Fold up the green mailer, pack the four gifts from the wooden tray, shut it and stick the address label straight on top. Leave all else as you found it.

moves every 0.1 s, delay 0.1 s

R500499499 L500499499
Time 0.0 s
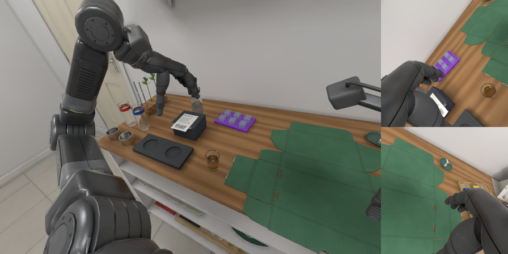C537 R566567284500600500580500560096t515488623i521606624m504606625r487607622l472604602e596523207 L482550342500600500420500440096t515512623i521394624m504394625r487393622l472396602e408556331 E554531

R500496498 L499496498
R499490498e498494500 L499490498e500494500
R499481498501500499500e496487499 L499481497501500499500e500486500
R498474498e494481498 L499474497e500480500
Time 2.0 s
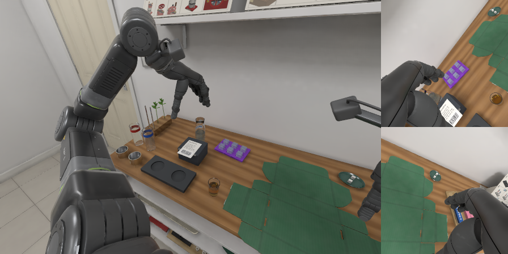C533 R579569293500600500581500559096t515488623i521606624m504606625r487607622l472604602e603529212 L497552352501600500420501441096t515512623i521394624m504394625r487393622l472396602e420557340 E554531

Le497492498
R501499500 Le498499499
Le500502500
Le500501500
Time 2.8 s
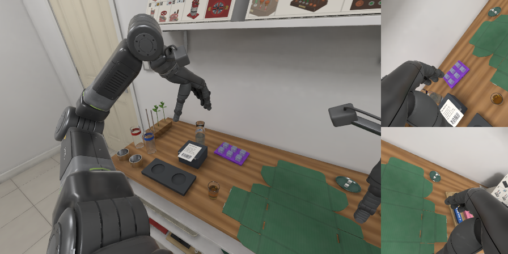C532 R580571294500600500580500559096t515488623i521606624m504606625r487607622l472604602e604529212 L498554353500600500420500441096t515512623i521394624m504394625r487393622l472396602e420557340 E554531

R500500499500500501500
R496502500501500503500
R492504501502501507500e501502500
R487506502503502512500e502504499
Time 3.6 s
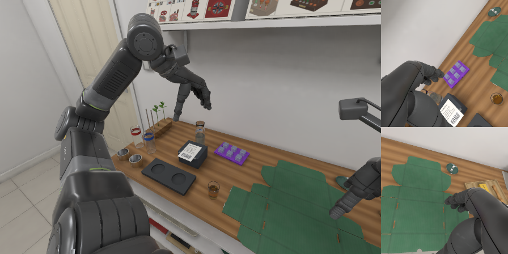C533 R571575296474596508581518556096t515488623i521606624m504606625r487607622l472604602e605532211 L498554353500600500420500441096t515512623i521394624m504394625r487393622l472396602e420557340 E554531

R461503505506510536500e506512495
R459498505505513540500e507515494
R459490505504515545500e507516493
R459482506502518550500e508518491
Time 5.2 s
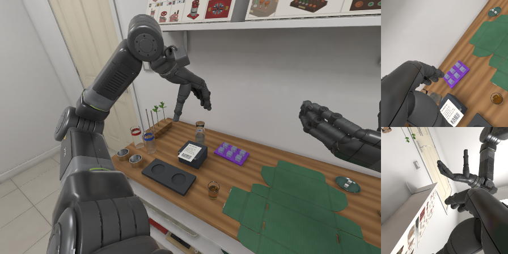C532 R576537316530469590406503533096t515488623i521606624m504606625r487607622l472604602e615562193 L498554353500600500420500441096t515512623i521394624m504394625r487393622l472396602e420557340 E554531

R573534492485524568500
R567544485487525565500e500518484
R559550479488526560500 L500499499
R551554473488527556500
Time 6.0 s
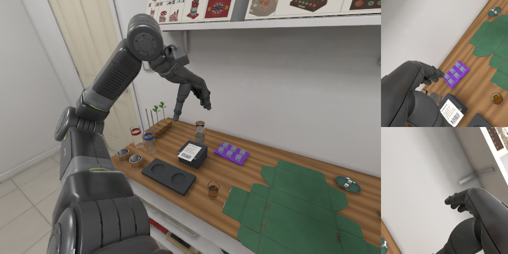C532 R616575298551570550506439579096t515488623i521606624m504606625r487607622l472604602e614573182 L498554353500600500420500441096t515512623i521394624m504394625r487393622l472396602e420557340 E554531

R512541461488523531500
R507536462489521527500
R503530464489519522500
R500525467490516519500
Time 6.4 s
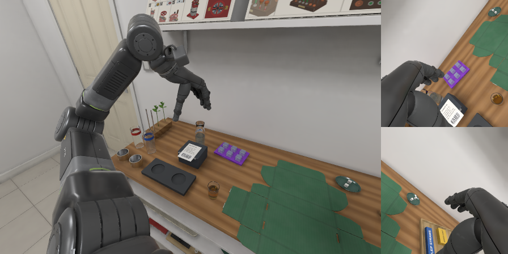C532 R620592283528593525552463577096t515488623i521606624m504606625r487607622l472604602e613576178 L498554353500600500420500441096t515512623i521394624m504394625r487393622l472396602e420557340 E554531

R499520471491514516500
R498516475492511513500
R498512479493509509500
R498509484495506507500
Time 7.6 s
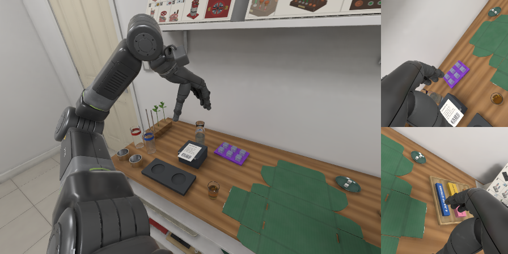C532 R617602268507600506574491566096t515488623i521606624m504606625r487607622l472604602e613577174 L498554353500600500420500441096t515512623i521394624m504394625r487393622l472396602e420557340 E554531

R501498498
hold
hold
hold
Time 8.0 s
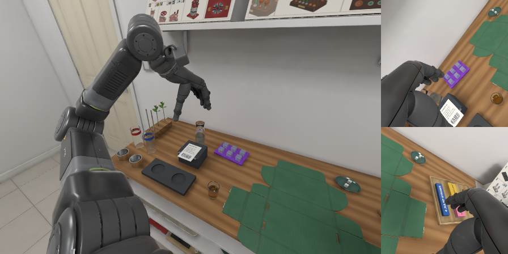C532 R618602268507600506574491566096t515488623i521606624m504606625r487607622l472604602e613577173 L498554353500600500420500441096t515512623i521394624m504394625r487393622l472396602e420557340 E554531

hold
Ri499500500m500491500r500498500
Ri497500500m500470494r500475500l501490505
Ri495500500m501448474r501445484l504460505
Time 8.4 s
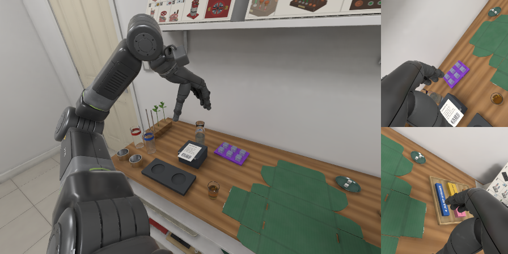C532 R618602268507600506574491566096t515488623i520606624m504600625r487604622l472604602e613577173 L498554353500600500420500441096t515512623i521394624m504394625r487393622l472396602e420557340 E554531

Rm502451454r502442458l507438483
Ri497500500m502473459r502465448l506450456
Rm501492477r501489468l503479458
Rl500499478
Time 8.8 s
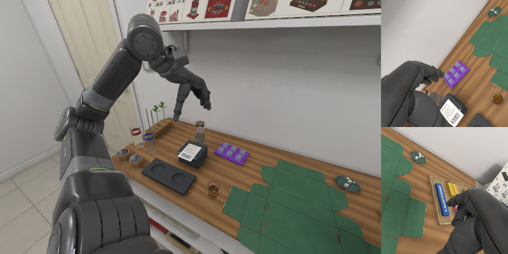C532 R618602268507600506574491566072t515488623i515605624m506544578r489540574l479537575e613577173 L498554353500600500420500441096t515512623i521394624m504394625r487393622l472396602e420557340 E554531

Rr501500498l500501494
Rr501500498
Rr500500498l501500498
Rr500500497l500500497 L500501501499499500500
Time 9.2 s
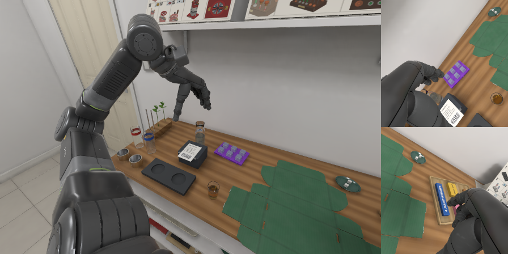C532 R618602268507600506574491566072t515488623i515605624m506544575r490540569l479539563e613577173 L498554353500600500420500441096t515512623i521394624m504394625r487393622l472396602e420557340 E554531

Rr500500498l500500498 L499503503499498499500
L498506505498496499500
Rr500501499 L497508507498495499500
L497510508498495500500
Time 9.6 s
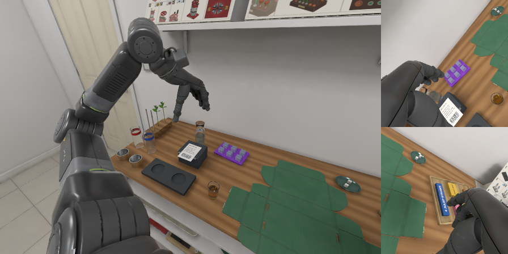C532 R618602268507600506574491566072t515488623i515605624m506544575r490540567l479539560e613577173 L497556355501600498422500438096t515512623i521394624m504394625r487393622l472396602e419558340 E554531

Re500499500 L497512510498494499500e498512498
Re499504501 L497515511497493499500e498515498
L498517512497493498500e500516498
L499521512496493499500e499520498
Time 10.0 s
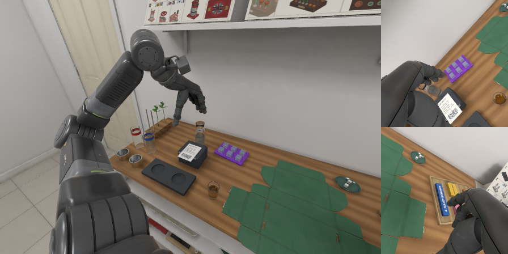C532 R618602268507600506574491566072t515488623i515605624m506544575r490540566l479539560e613577174 L496561359502600495427498432096t515512623i521394624m504394625r487393622l472396602e418563339 E554531

L500524512496492498500e500520497
L502526511495492498500e502523498
L505529510495493498500e504524498
L510530508495494498500e508526500
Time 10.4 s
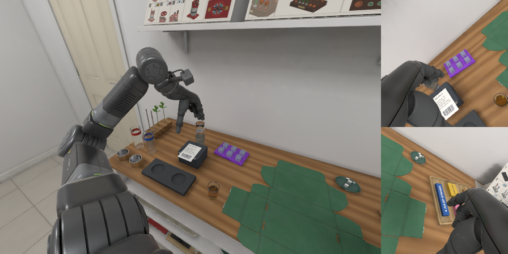C532 R618602268507600506574491566072t515488623i515605624m506544575r490540566l479539560e613578174 L496572364506599488435495424096t515512623i521394624m504394625r487393622l472396602e419573338 E554531

L514531506495495499500e511525501
L519532504495496499500e516527503
L523532501495497498500e518527503
L528531498496498498500e520526503
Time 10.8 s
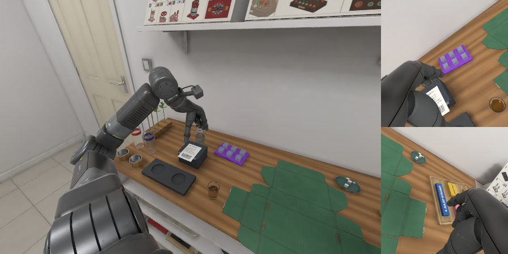C532 R618602268507600506574491566072t515488623i515605624m506544575r490540566l479539560e613578174 L502584366508598482439491421096t515512623i521394624m504394625r487393622l472396602e422581338 E554531

L533530494496500499500e525525505
L538527491497501499500e529523506
L543526487498503499500e531522506
L545522484499504499500e533518506
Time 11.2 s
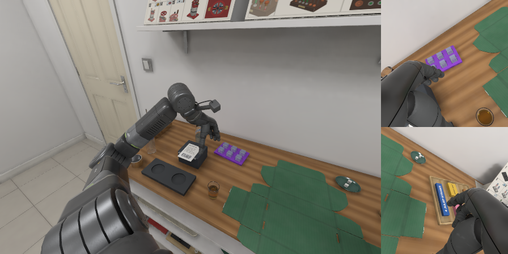C532 R618602268507600505574491566072t515488623i515605624m506544575r490540566l479539560e613578174 L515595364510597477439487422096t515512623i521394624m504394625r487393622l472396602e431590340 E554531

L547518480501505499500e535515507
L547514478502506499500e537512507
L548510475503507499500e537509507
R500499499 L546507474504507499500e537504506
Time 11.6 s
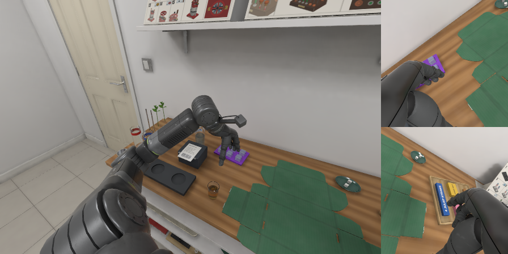C532 R617602268507600505574491566072t515488623i515605624m506544575r490540566l479539560e612578174 L533603356509597477433488426096t515512623i521394624m504394625r487393622l472396602e445596343 E554531

L545504472505507499500e537501506
L543502471506508499500e536498506
L540500472507508499500e535495506
L535498473508507499500e533493505
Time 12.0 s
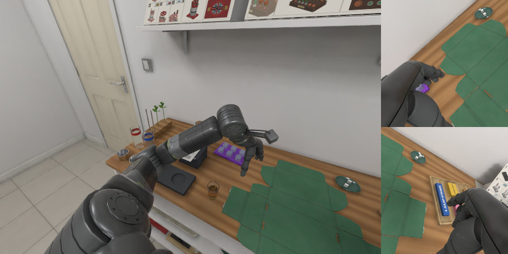C532 R617602268507600505574491566072t515488623i515605624m506544575r490540566l479539560e612578174 L550605346507598483426494433096t515512623i521394624m504394625r487393622l472396602e460597346 E554531

L531496474508507499500e530492504
L528496475508507499500e528491503
L525496477508507499500e526490502
L521496479507506499500e522490501
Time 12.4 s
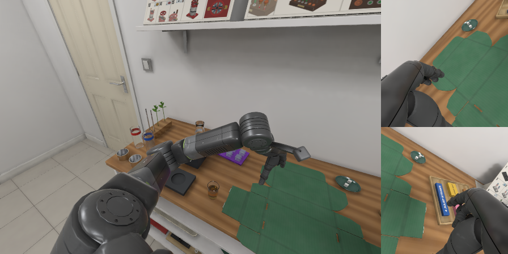C532 R617602268507600506574491566072t515488623i515605624m506544575r490540566l479539560e612578174 L563604337506600493420501440096t515512623i521394624m504394625r487393622l472396602e472594347 E554531

L517496482506505499500e519490501
L514496485506504499500e516491501
L511497488505503499500e514493500
L508497491504502500500e510494500
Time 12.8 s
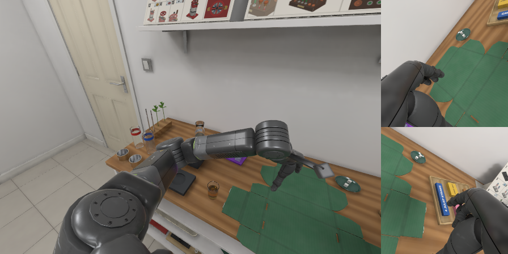C532 R617602268507600506574491566072t515488623i515605624m506544575r490540566l479539560e612578174 L570603331507600502416507446096t515512623i521394624m504394625r487393622l472396602e480590348 E554531

L505498493502502500500e507496500
L502498496501501500500
hold
hold
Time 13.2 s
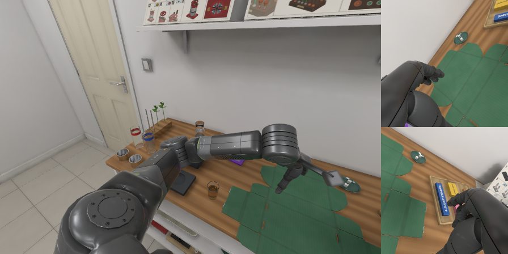C532 R617602268507600506574491566072t515488623i515605624m506544575r490540566l479539560e612578174 L572603329507600504415508448096t515512623i521394624m504394625r487393622l472396602e483588348 E554531

hold
hold
hold
hold
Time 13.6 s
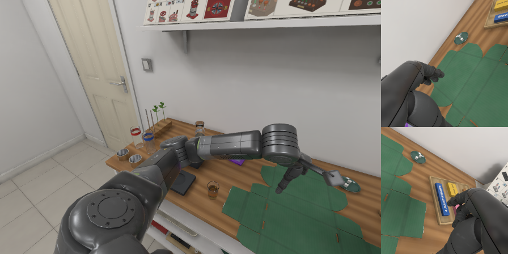C532 R617602268507600506574491566072t515488623i515605624m506544575r490540566l479539560e612578174 L572602329507600504415508448096t515512623i521394624m504394625r487393622l472396602e483588348 E554531

L499498499
hold
hold
hold
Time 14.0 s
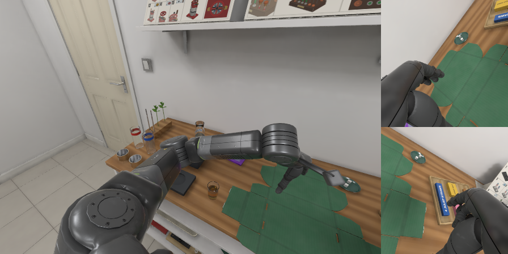C532 R617602268507600506574491566072t515488623i515605624m506544575r490540566l479539560e612578174 L572602329507600504415508448096t515512623i521394624m504394625r487393622l472396602e483588348 E554531

Lt502499500i500499499
L499499500t527482502i501494497m500494499r500498500
Lt554452492i503477488m500480496r499489496l498497498
Lt555425473i504470481m500467488r497476488l495493495
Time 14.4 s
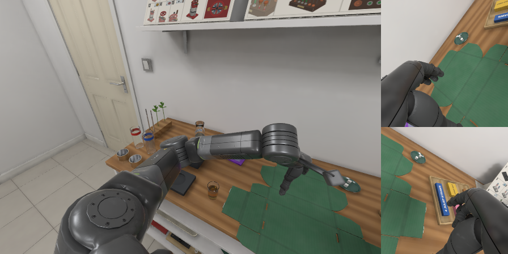C532 R617602268507600506574491566072t515488623i515605624m506544575r490540566l479539560e612578174 L572602329507600504415508448096t533502625i522390622m504389625r487391621l472395602e483588348 E554531

Lt522414456i504475480m500468484r496474484l491486489
Lt487431460m500480486r496476481l491485486
Lt478461477m501490491
Lt489488493i500499499m501494494r499493493
